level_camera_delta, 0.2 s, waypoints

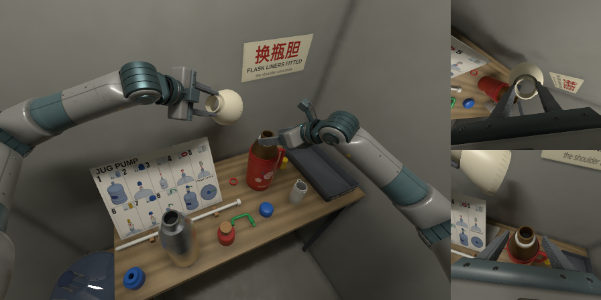R 171 467 531, -41 65 63, 84 0 54, 89. L -41 333 541, 52 58 63, 11 -78 61, 56. Base. Camera 766, 0 71 70, 100 0 0

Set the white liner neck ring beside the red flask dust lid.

R490516515500500500500 L500500500500500500490 B500500500
